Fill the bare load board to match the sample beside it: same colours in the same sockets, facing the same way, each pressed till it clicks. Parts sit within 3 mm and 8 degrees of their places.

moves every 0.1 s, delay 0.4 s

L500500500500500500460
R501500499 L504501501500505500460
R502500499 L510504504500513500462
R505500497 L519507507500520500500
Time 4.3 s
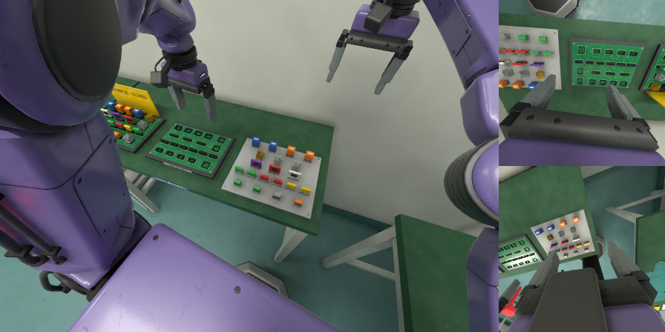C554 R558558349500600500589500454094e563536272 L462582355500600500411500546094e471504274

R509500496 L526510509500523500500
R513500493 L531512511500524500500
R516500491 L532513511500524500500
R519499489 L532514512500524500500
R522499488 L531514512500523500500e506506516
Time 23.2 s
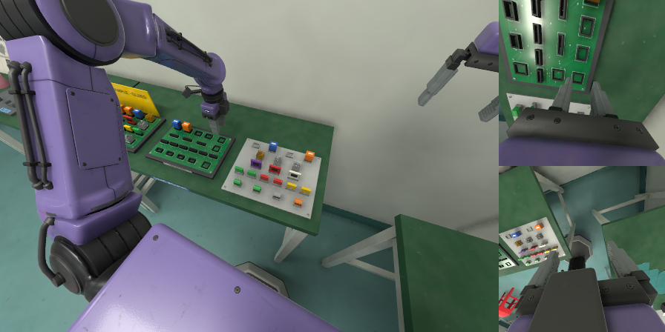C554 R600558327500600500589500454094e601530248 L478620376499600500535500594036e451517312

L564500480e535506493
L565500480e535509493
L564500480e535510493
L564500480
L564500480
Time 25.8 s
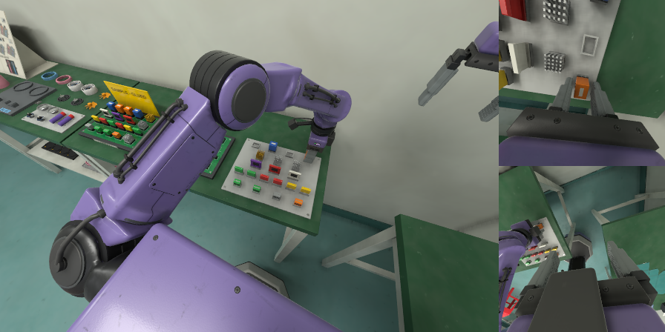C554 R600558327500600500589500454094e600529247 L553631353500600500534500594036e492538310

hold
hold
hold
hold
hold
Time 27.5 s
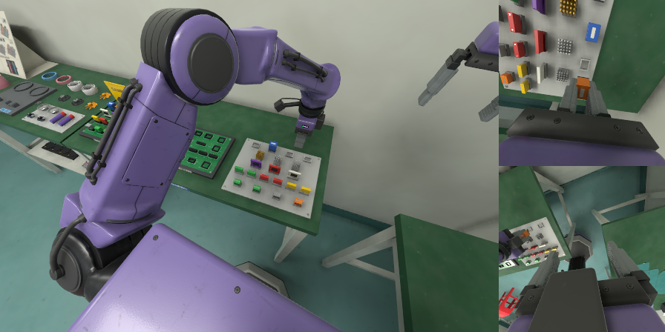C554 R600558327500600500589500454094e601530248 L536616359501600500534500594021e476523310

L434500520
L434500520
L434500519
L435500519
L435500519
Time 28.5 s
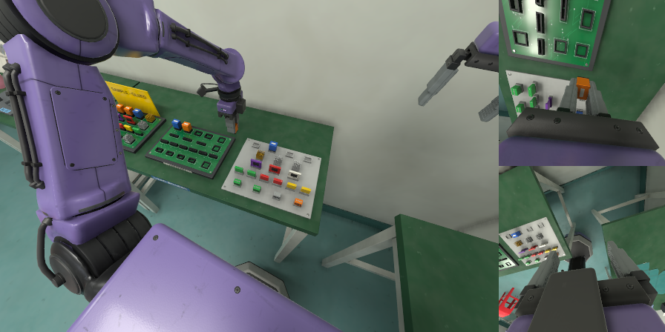C554 R600558327500600500589500454094e601530247 L476616376501600500534500594021e440518313

L458516513
L474522508
L490524503
L497518501
L500510500
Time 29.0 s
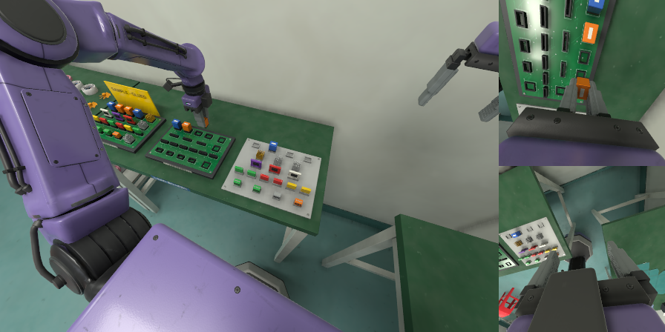C554 R600558327500600500589500454094e601530247 L451617383500600500534500594021e427522314

hold
hold
hold
hold
L501503500500501500500
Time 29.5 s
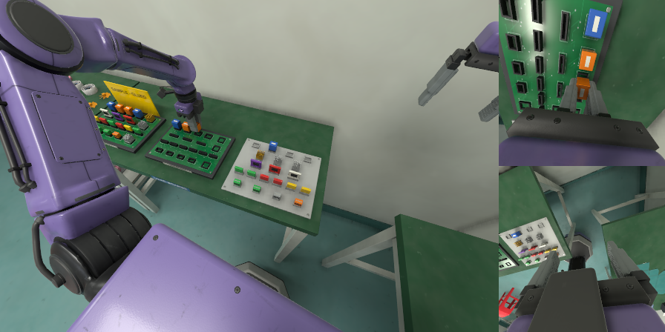C554 R600558327500600500589500454094e601529247 L447625385500600500534500594021e426525317

L500507500
L500511500
L500511500
L500512500
L500512499
L500513499
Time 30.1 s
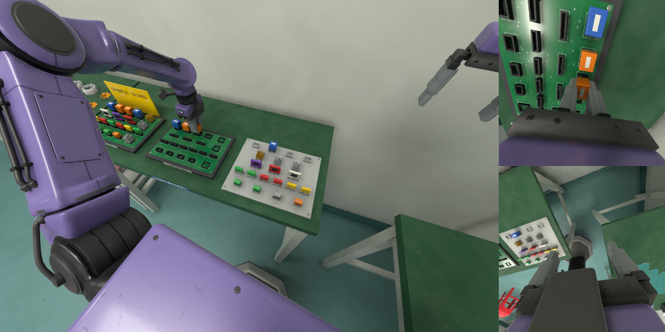C554 R600558327500600500589500454094e601529247 L447627385500600500535500594021e426526318

hold
hold
hold
L500506499
L500501499499500500510
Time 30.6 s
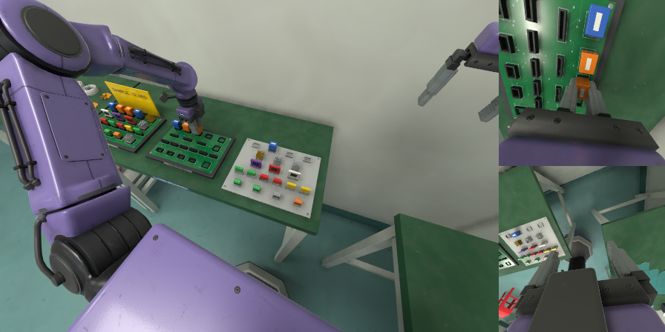C554 R600558327500600500589500454094e601530248 L447629386500600501535499594021e427527319

L500499499
hold
hold
L501496499
L505488499
L511479498
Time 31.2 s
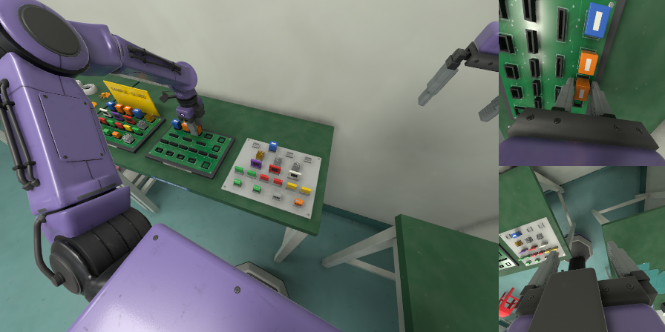C554 R600558327500600500589500454094e601529247 L447628384500600500535500594031e427527317

L526476494
L541481488500500500505
L555490485
L562496483
L565500483
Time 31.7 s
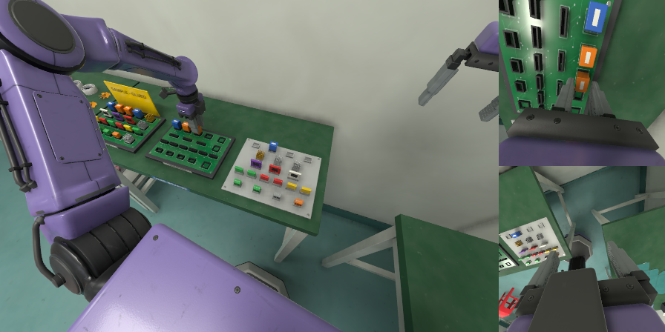C554 R600558327500600500589500454094e601529247 L450623384500600500535500594031e428524316

L566500482
L566500482
L566500482
L566500482
L566500483
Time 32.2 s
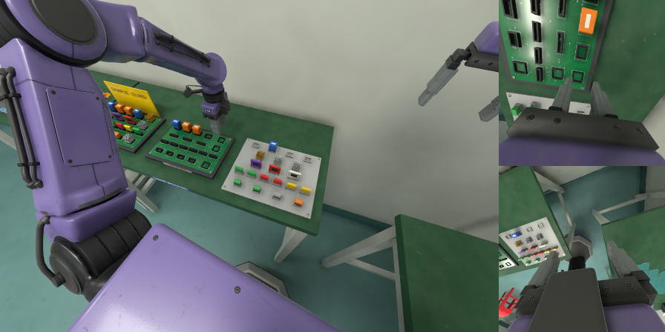C554 R600558327500600500589500454094e601529247 L479620376499600500535500594036e442520315

L564500483
L560500484
L551501486
L540503489
L524507494
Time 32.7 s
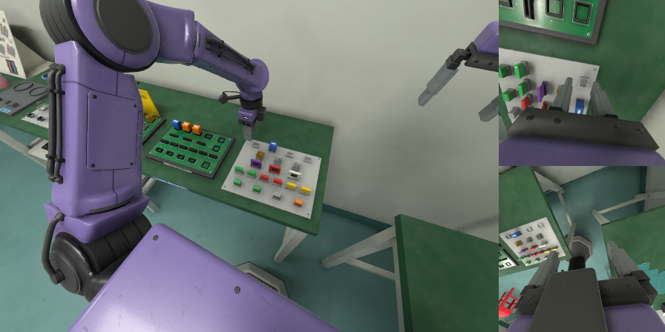C554 R600558327500600500589500454094e600529247 L505620369499600500535500594036e460521315

L511510497
L502508500
hold
hold
hold
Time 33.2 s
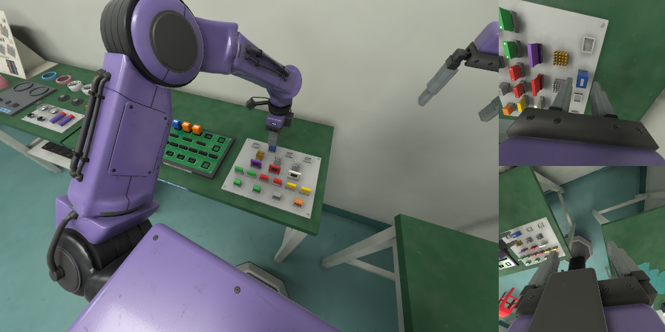C554 R600558327500600500589500454094e600529247 L521622365500600500535500594036e470524314

L499511500
L499521500
L498524500500499500500
L499517500
L500508500
hold
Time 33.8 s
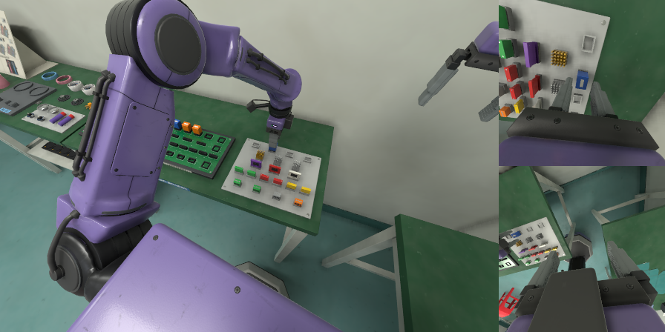C554 R600558327500600500589500454094e601529248 L521626365500600500535500594036e471526316

hold
L500500500500500500464
hold
hold
hold
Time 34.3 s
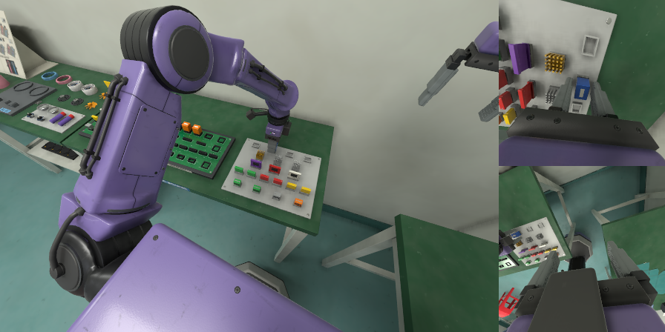C554 R600558327500600500589500454094e601529248 L521631365500600500534500594036e472528317

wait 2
L500491500
L499480500
L494466501
L484459503
L466465508
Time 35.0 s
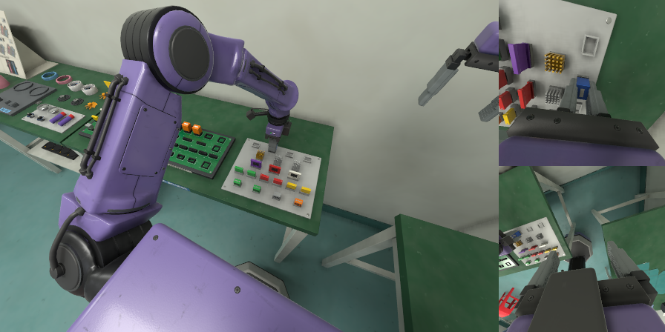C554 R600558327500600500589500454094e600529247 L521630365500600500534500594021e472528316

L448478513
L436491516
L432497517
L431499517
L432500517
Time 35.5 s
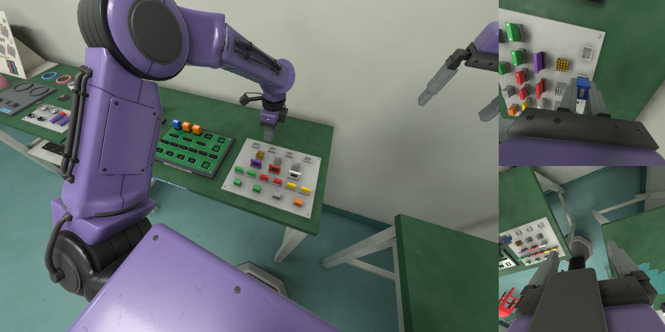C554 R600558327500600500589500454094e600530248 L511616368500600500534500594021e462520313

L432500517
L432501517
L434503516
L440508514
L456516511
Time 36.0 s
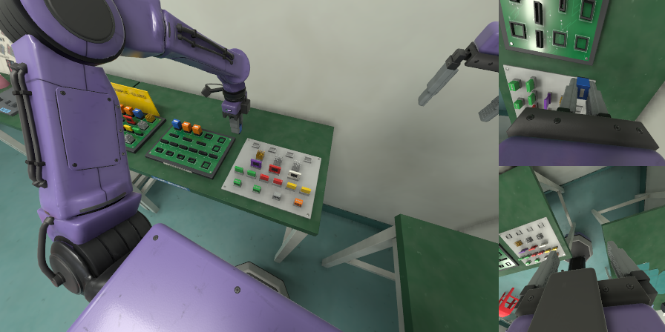C554 R600558327500600500589500454094e601530248 L482615375501600500534500594021e444518313

L473523507
L489524503
L497518501
L500510500
hold
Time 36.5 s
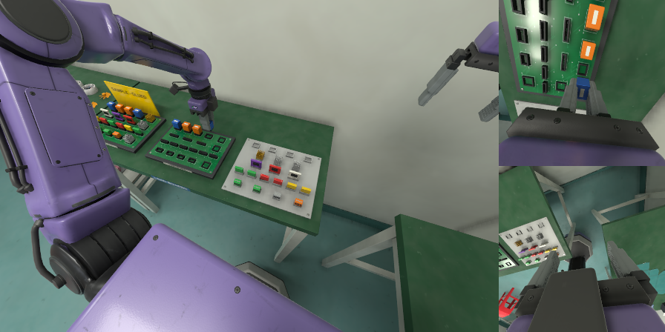C554 R600558327500600500589500454094e601530248 L459620380500600500534500594021e431521315

hold
hold
hold
L500504500500501500500
L500508500
